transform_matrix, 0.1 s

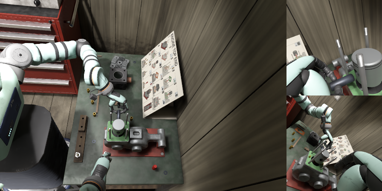R 475 -184 1081, 8 19 -98, 37 91 21, 49, tips 12 -3 105, 13 82 105, 6 37 62. L 521 70 969, 6 -47 -88, -100 0 -7, 5, tips 16 -26 91, 15 -48 92, 6 -38 53. Base. Camera 512 -331 1797, 12 51 -85, 99 -2 13
right matrix: -0.927 0.367 0.077 0.475 0.375 0.906 0.195 -0.184 0.001 0.210 -0.978 1.081; gripper: 0.049; thumb: 0.012 -0.003 0.105; index: 0.013 0.082 0.105; middle: 0.006 0.037 0.062
left matrix: -0.028 -0.998 0.063 0.521 -0.884 -0.005 -0.468 0.070 0.468 -0.069 -0.881 0.969; gripper: 0.005; thumb: 0.016 -0.026 0.091; index: 0.015 -0.048 0.092; middle: 0.006 -0.038 0.053
base: 0.000 0.000 0.000

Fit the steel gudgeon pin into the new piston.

right matrix: -0.927 0.367 0.077 0.475 0.375 0.906 0.195 -0.184 0.002 0.210 -0.978 1.081; thumb: 0.013 -0.003 0.105; middle: 0.005 0.036 0.063
left matrix: -0.029 -0.997 0.065 0.521 -0.880 -0.005 -0.475 0.069 0.474 -0.071 -0.877 0.970; gripper: 0.000; thumb: 0.016 -0.029 0.090; index: 0.016 -0.044 0.090; middle: 0.006 -0.037 0.055
